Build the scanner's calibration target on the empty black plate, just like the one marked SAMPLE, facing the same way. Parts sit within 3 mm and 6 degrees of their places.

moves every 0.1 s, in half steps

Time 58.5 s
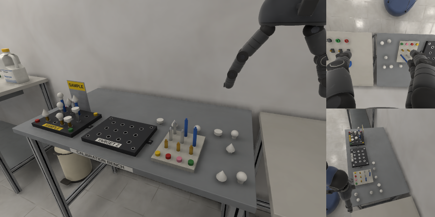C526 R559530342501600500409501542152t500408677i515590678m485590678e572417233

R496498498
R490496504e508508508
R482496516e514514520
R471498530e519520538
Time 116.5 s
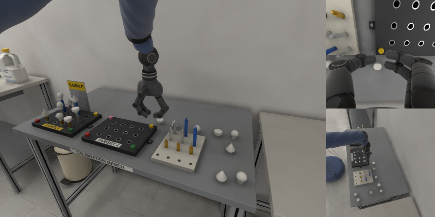C526 R484592422499600503409498541019t500478658i515520660m485520660e490461319

R498466500e498494496
R498482500e498498502
R498490500e500502504
hold
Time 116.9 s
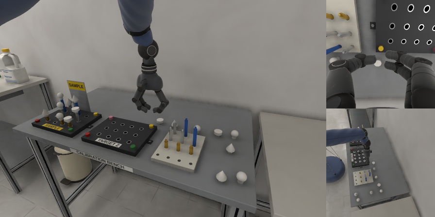C526 R484588422499600503409498541019t500478658i515520660m485520660e490460317

hold
hold
Rt500498503i500503503m500502502
Rt500483514i500518513m500517513
Rt500460521i500543520m500543520
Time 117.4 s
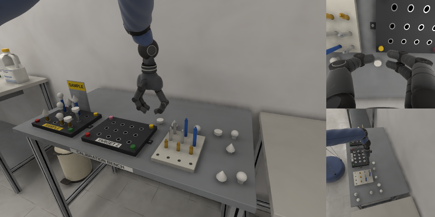C526 R484588422499600503409498541040t500468668i515531669m485530670e490460318

Rt500443516i500557515m500557515
Rt500451504i500550504m500550504
Rt500470497
Rt500486496i500513497m500513497
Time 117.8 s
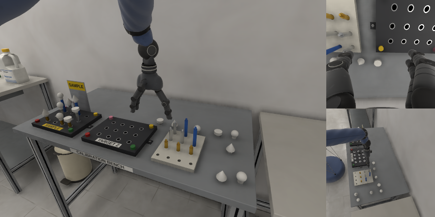C526 R484588422499600503409498541150t500414678i515586679m485586679e490460318

Ri500505499
hold
R498496498t500508501i500493500m500494500
R498488498500502500500t500513500i500488500m500488500
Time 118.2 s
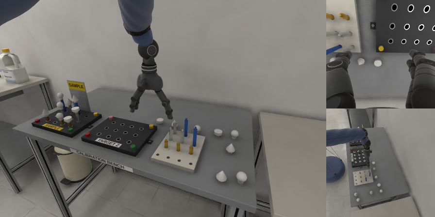C526 R484588422499600503409498541150t500413677i515585679m485586679e490460317

R498480494t500512500i500489500m500489500
R502474486500504498500t500509499i500489499m500490499
R506474476498506498500t500506500i500489500m500489500
R513478464498508500500t500505500i500489500m500489500
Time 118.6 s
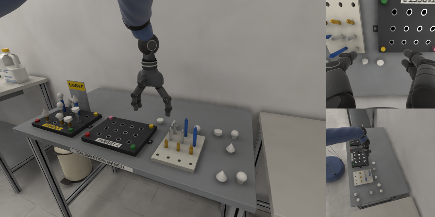C526 R486583418500600502411499545123t500425677i515571678m485571678e489458314

R517486454498508500500t500506500i500488500m500488500
R521494446498510500500t500507500i500488500m500489500
R521500442498510500500t500508500i500488500m500488500
R521504442498510500500t500508500i500488500m500488500
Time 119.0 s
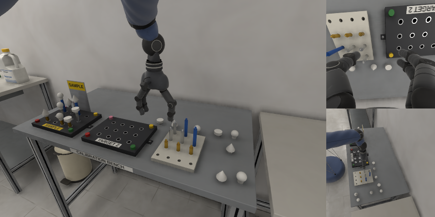C526 R491582406500600502414499551100t500434677i515556678m485557678e491461302

R521508442498510500500t500508500i500488500m500488500
R521512444498510500500t500509500i500488500m500488500
R521514444498510498500t500509500i500488500m500488500
R519516448498510498500t500510500i500488500m500488500
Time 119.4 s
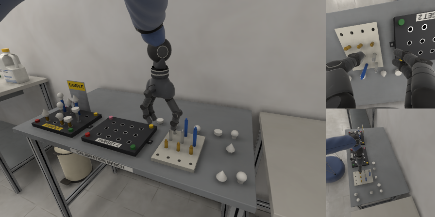C526 R496586394500600501418499558075t500445677i515542678m485542678e494467290

R517520454498510500500t500509500i500488500m500488500e503514468
R513520462498508500500t500511500i500488500m500488500e496500482
R508518472498506498500t500512500i500488500m500488500e500504488
R502518482498504498500t500512500i500488500m500488500
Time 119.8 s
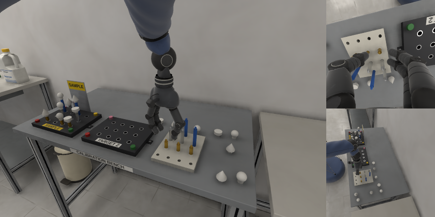C526 R499591386500600500422500562047t500458677i515527678m485528678e494469284

R502514490498504500500t500512500i500495500m500494500
R500510494t500513500i500494500m500494500
R498506496t500513500
R496502498t500502500i500498500m500498500
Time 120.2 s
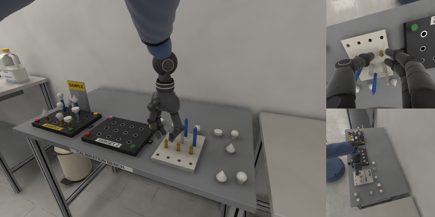C526 R500594385500600500423500563025t500474677i515520678m485521678e494470283

R498500500t500503499i500496499m500496499
Rt500505500i500499500m500499500
Rt500505499i500498499m500498499
R496498498t500505499i500497499m500497499
